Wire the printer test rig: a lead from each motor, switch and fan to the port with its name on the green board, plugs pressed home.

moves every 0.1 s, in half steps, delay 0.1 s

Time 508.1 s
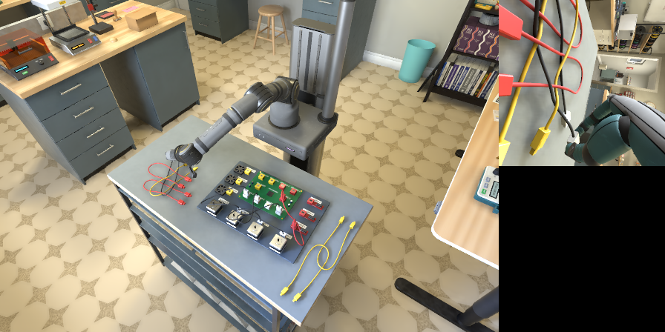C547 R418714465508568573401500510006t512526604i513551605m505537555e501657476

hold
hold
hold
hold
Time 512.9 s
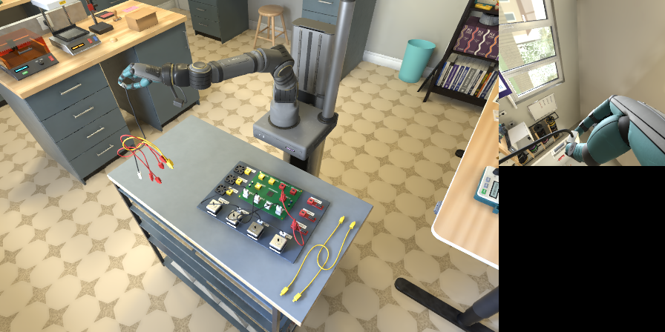C547 R406615439413548510451415478006t512526604i513550605m505538553e519632490

hold
hold
hold
hold
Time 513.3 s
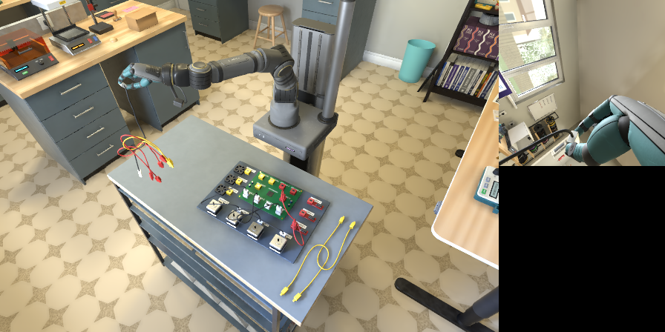C547 R406615439413548510451415478006t512526604i513550605m505538553e519632490

hold
hold
hold
hold
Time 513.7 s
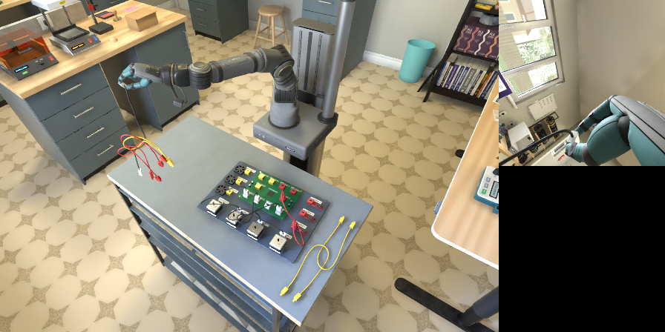C547 R406615439413548510451415478006t512526604i513550605m505538553e519632490

hold
hold
hold
hold
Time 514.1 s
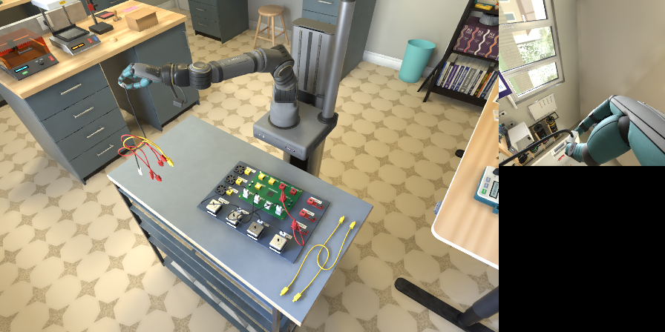C547 R406615439413548510451415478006t512526604i513550605m505538553e519632490

hold
hold
hold
hold
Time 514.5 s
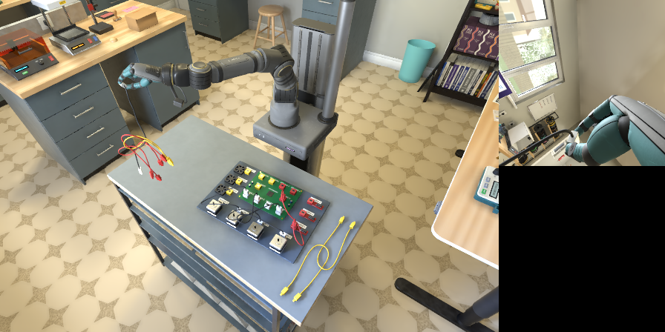C547 R406615439413548510451415478006t512526604i513550605m505538553e519632490

hold
hold
hold
hold
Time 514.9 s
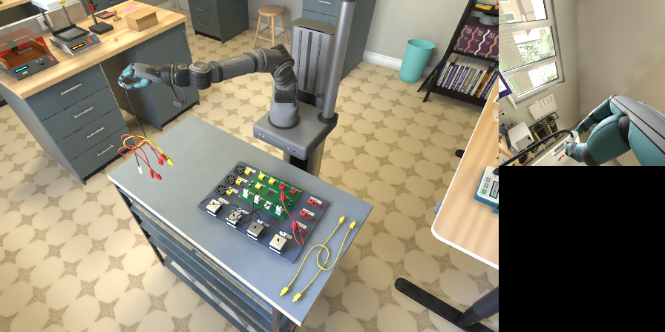C547 R406615439413548510451415478006t512526604i513550605m505538553e519632490

Rt505521492
hold
hold
hold
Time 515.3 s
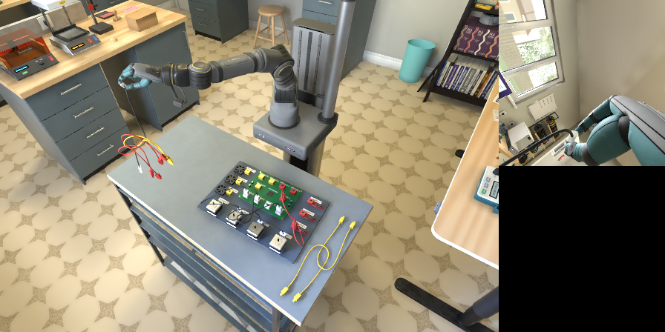C547 R406615439413548510451415478006t514526604i513550605m505538553e519632490

hold
Rt501521492
hold
hold
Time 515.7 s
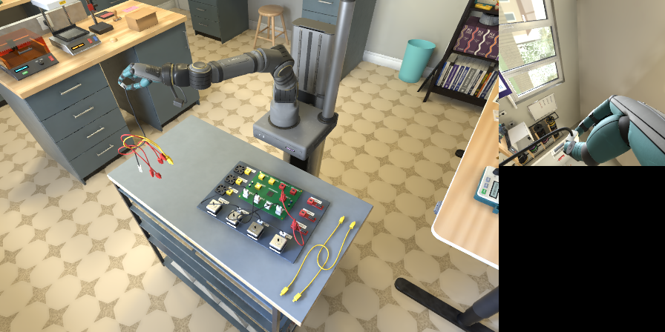C547 R406615439413548510451415478006t515526604i513550605m505538553e519632490

hold
hold
hold
hold
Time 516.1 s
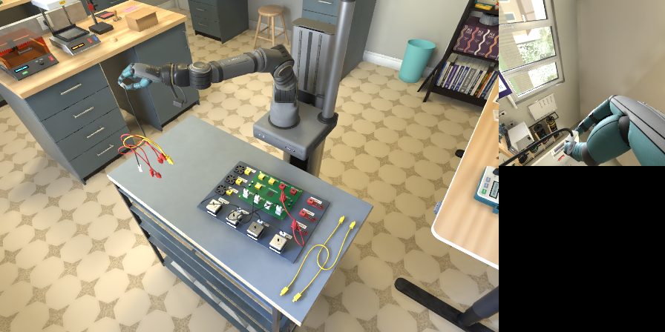C547 R406615439413548510451415478006t514526604i513550605m505538553e519632490

hold
hold
hold
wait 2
R496500498503494495500
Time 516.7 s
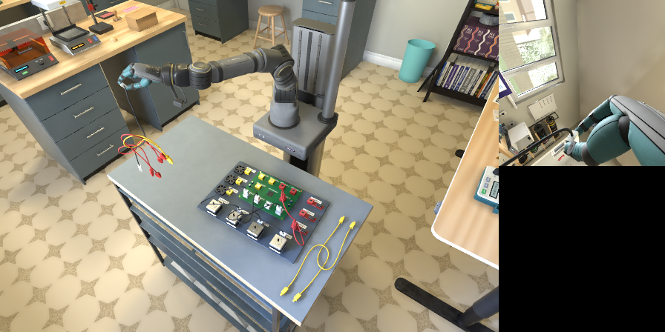C547 R406615439413548510451415478006t514526604i513550605m505538553e519632490

R493500498507488487500t501520492
R492498496510484484500
R493496498510484484500
R496496498508488488500
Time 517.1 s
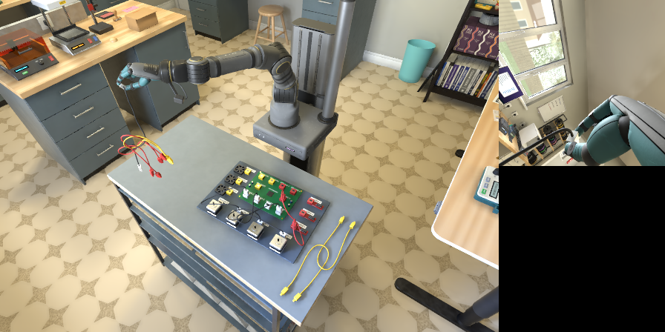C547 R405616438416554506447421470006t514526604i513550605m505538553e516630494

hold
hold
hold
hold
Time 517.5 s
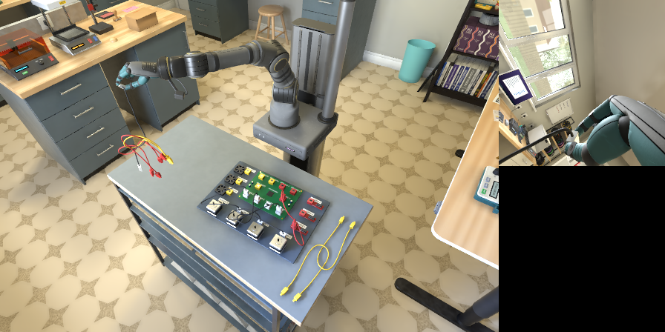C547 R405615438418556505445423467006t514526604i513550605m505538553e515630495

hold
R498502501e508506488
Re515512477
Re519516466
Re518518465
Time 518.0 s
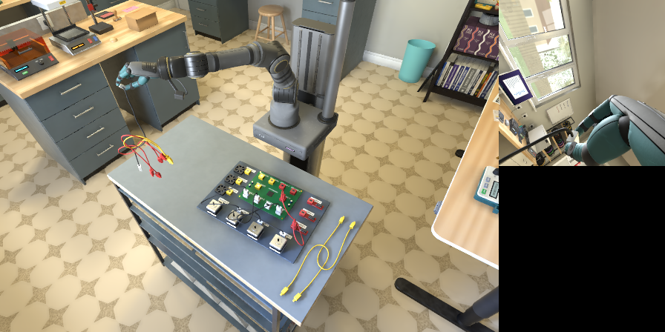C547 R405616438418557505445423467006t514526604i513550605m505538553e516630494

Re515520465
R500498500e512524467
Rt501520493e510524468
Re508526468
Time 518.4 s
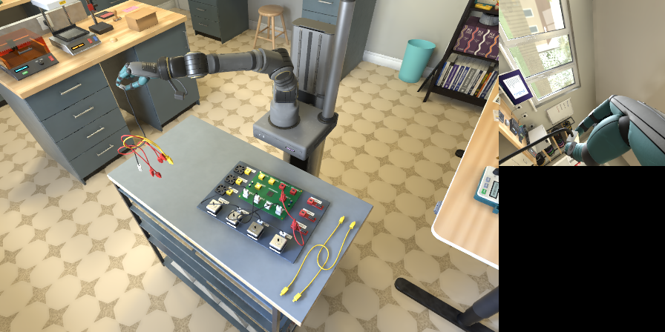C547 R405616438418557505445423467006t514526604i513550605m505538553e520635486

R498498501e506526469
Re503528469
Re502530470
Re499532470
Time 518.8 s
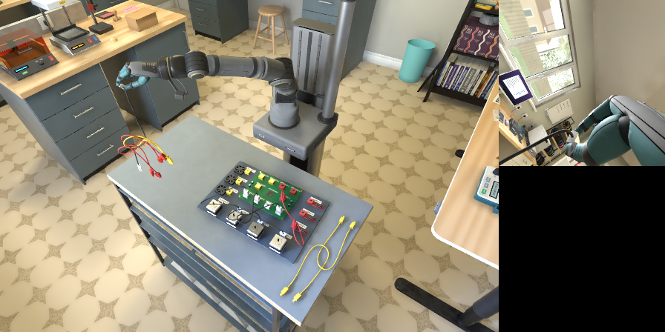C547 R405616438418556505445423467006t512526604i513550605m505538553e520638482

Re496534470
Re493538469
Re489542470
Re484546471
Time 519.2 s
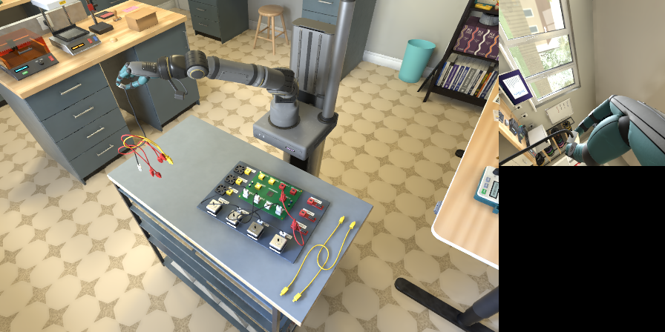C547 R405616438418556505445423467006t512526604i513550605m505538553e520644477

Re479548474
Re477546478
R499500498
hold
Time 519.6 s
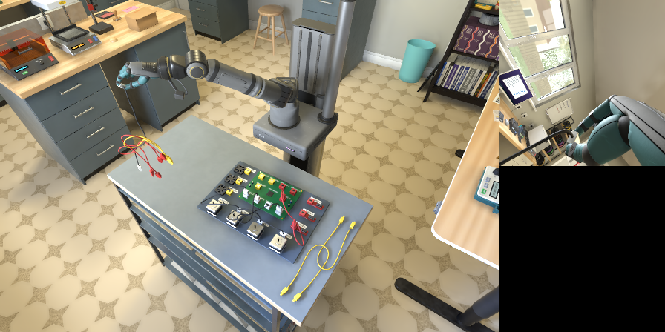C547 R405616438418557505445423467006t512526604i513550605m505538553e517652472

hold
hold
hold
hold
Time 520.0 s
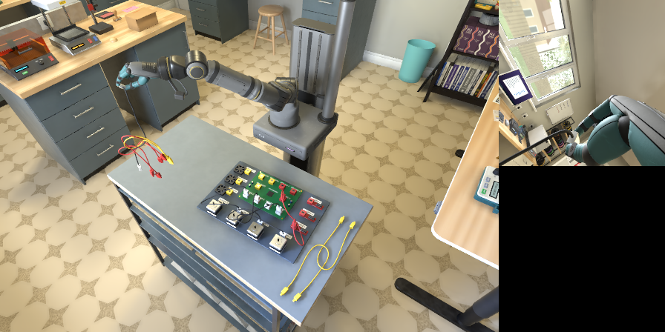C547 R405616438418556505445423467006t512526604i513550605m505538553e516654471

hold
hold
hold
hold
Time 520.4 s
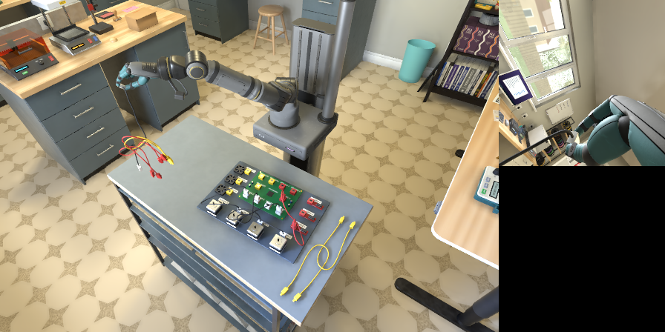C547 R405616438418556505445423467006t512526604i513550605m505538553e516654471

Rt504521492
R501500504502498499500
R504502512505494493500
R508506519510490490500
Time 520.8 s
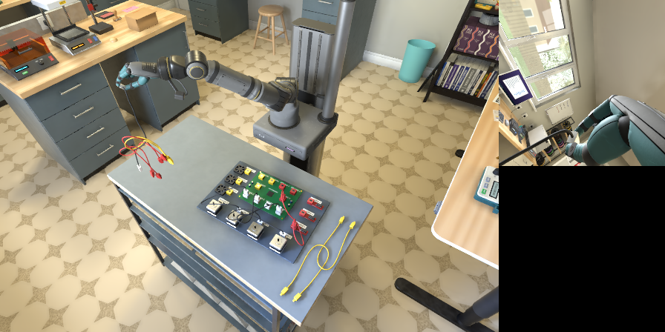C547 R405616438418557505445424466006t513526604i513550605m505538553e517653472

R510508525514488486500
R510510525516488485500e514472514
R509510524516488485500
R509510524514488486500
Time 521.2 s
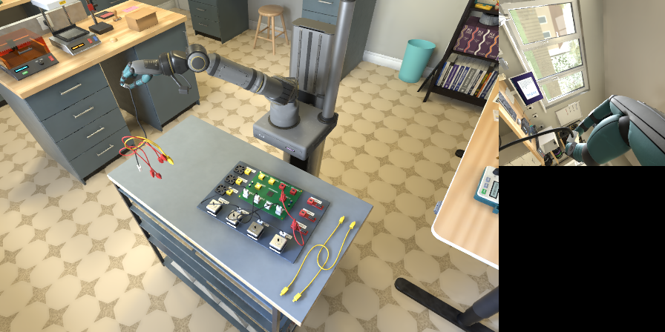C547 R407617441422562504443430457006t513526604i513550605m505538553e519649474

R509508524514488486500
R510508525514488486500
R509508526516488485500
R510510525515488483500
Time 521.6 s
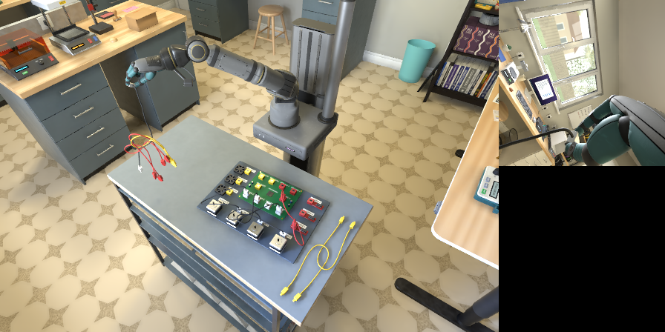C547 R408619446427568504441439447006t513526604i513550605m505538553e521644477

R509508524516488485500
R509508524514488486500
R509508524514488486500
R510508525514488486500
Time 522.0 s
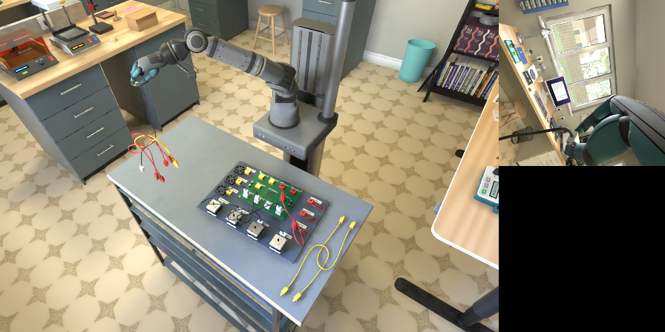C547 R411621450433574506440452436006t513526604i513550605m505538553e521639481

R510508525514488486500
R509510524516488485500
R509510524515488483500
R509508524516488485500
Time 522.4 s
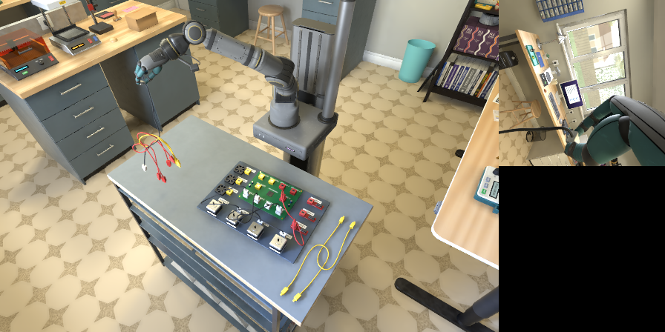C547 R413623454439579508441462429006t513526604i513550605m505538553e520637484

R509510524514488486500
R510508522514488486500e482496512
R509510524513490484500
R508508519513490487500
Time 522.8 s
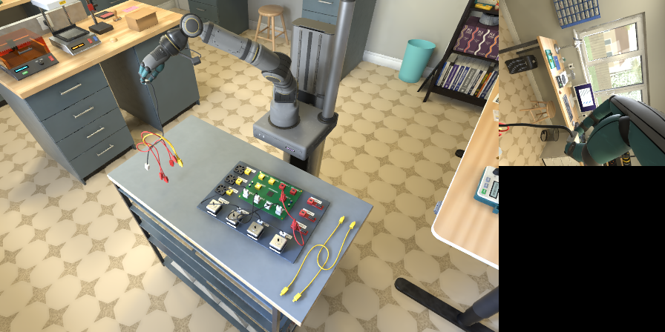C547 R415625458445583511444474422006t513526604i513550605m505538553e517635487

R504506512508494491500
hold
hold
Rt502521493
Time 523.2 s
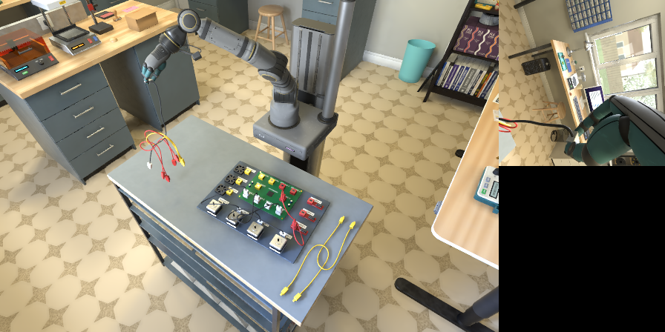C547 R416626461450585514446482418006t514526604i513550605m505538553e514635488

hold
hold
hold
hold
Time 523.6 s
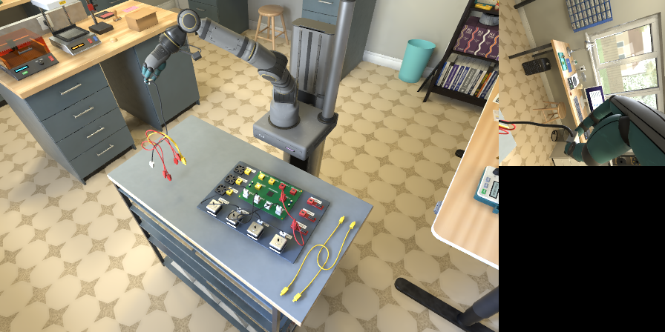C547 R416626461450585514446482418006t513526605i513550605m505538553e514635488

hold
hold
hold
hold
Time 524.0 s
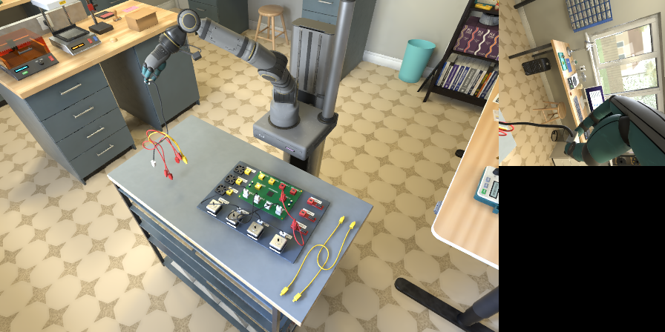C547 R416626461450585514446482418006t513526605i513550605m505538553e514635488

hold
hold
hold
hold
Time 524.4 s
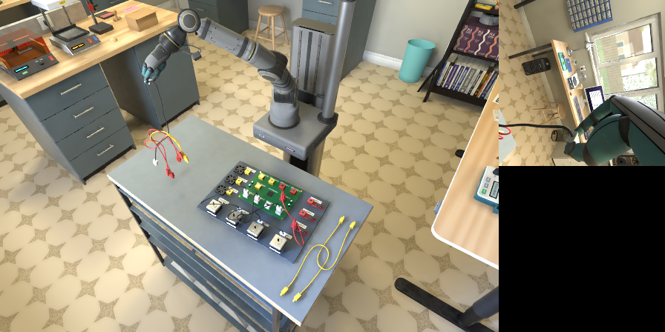C547 R416626461450585514446482418006t513526605i513550605m505538553e514635488

hold
hold
hold
hold
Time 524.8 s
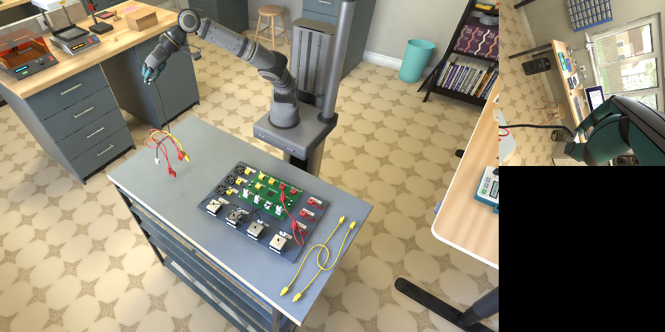C547 R416626461450585514446482418006t513526605i513550605m505538553e514635488

hold
hold
hold
Rt501521492
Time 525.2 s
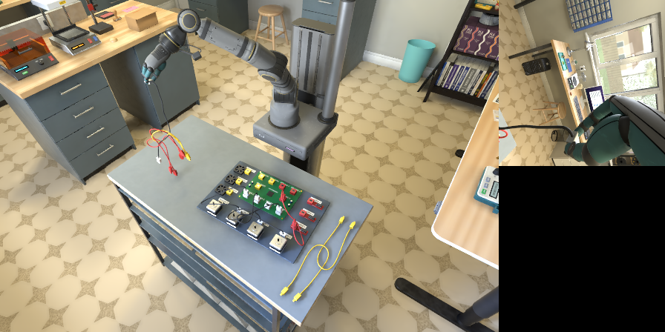C547 R416626461450585514446482418006t513526605i513550605m505538553e514635488

hold
hold
hold
hold
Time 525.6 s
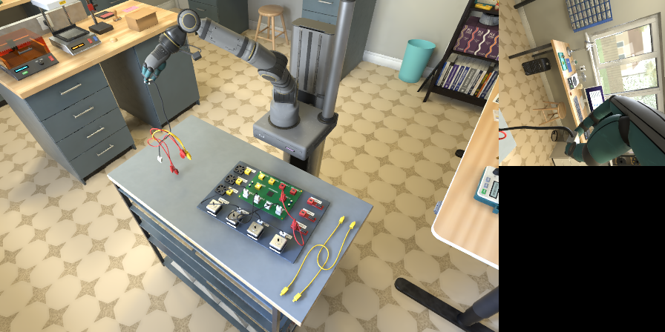C547 R416626461450585514446482418006t513526605i513550605m505538553e514635488

hold
hold
hold
hold
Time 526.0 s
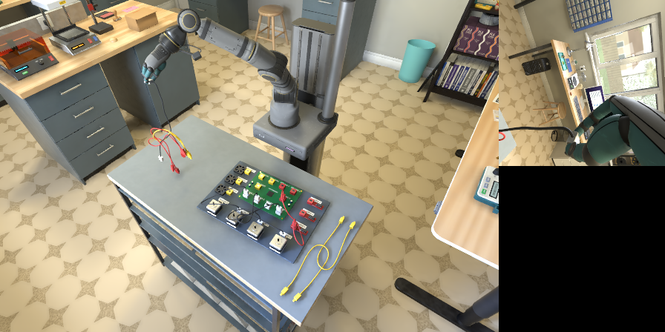C547 R416626461450585514446482418006t512526605i513550605m505538553e514635488

hold
hold
hold
hold
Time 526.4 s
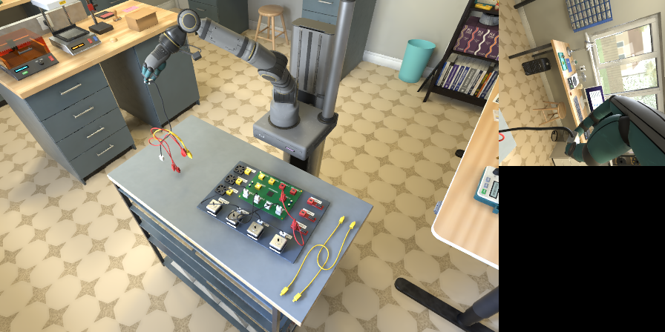C547 R416626461450585514446482418006t512526605i513550605m505538553e514635488

hold
hold
hold
hold
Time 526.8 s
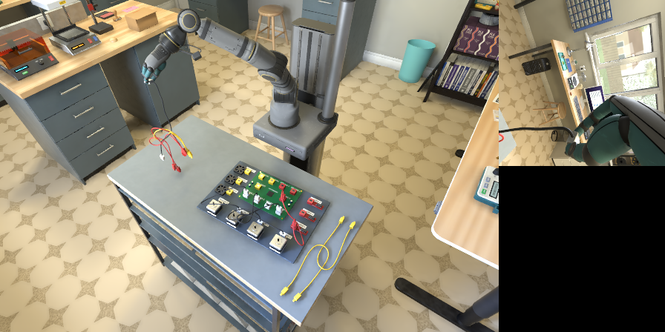C547 R416626461450585514446482418006t512526605i513550605m505538553e514635488

hold
hold
hold
hold
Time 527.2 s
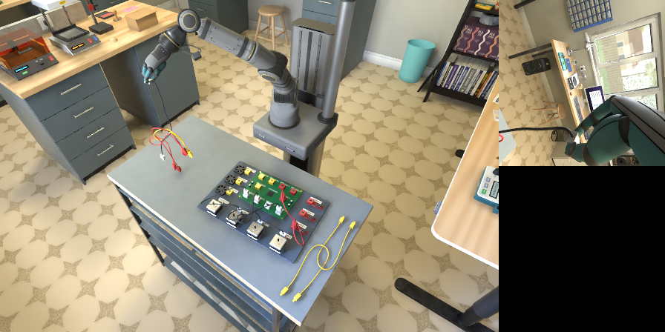C547 R416626461450585514446482418006t512526605i513550605m505538553e514635488

hold
hold
hold
hold
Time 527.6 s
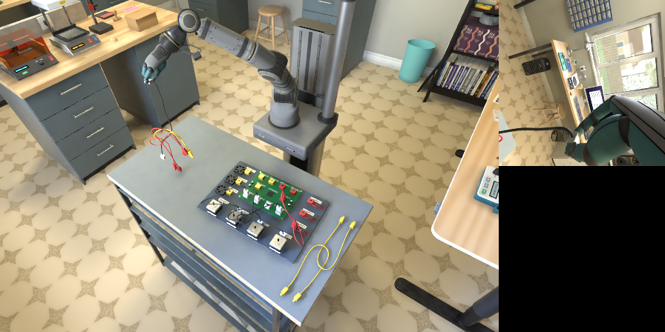C547 R416626461450585514446482418006t512526605i513550605m505538553e514635488

hold
hold
hold
hold
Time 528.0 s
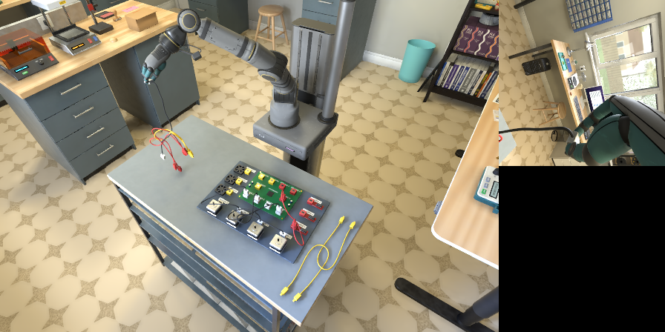C547 R416626461450585514446482418006t512526605i513550605m505538553e514635488

R508500507502494499500
R519500510504488499500
R527500514506484498500
R527500514506482498500
